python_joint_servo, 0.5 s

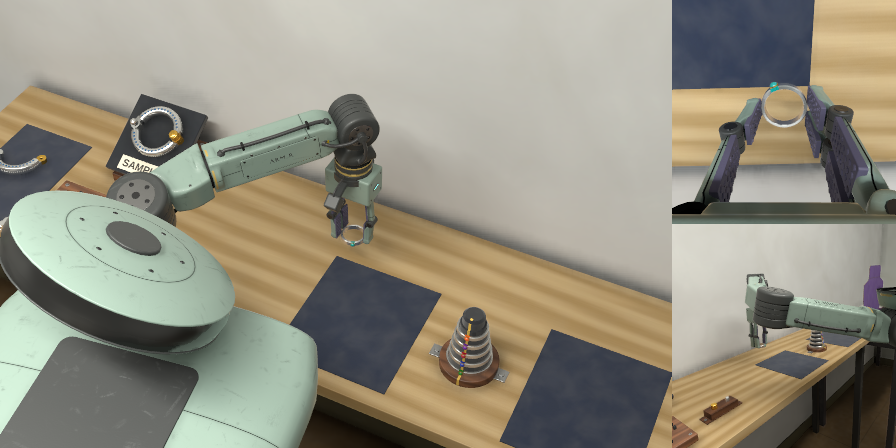R joints -43 102 83 94 -102 -96 -42, 752 -47 915, 0 1 -100, 18 98 1, 43. Torso joints 618. Base. Camera -472 -446 2246, 66 23 -72, 31 -95 -2
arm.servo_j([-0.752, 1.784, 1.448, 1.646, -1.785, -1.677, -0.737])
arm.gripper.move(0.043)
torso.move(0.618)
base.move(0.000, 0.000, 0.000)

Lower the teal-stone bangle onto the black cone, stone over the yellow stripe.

arm.servo_j([-0.611, 1.841, 1.363, 1.757, -1.876, -1.718, -0.867])
arm.gripper.move(0.034)
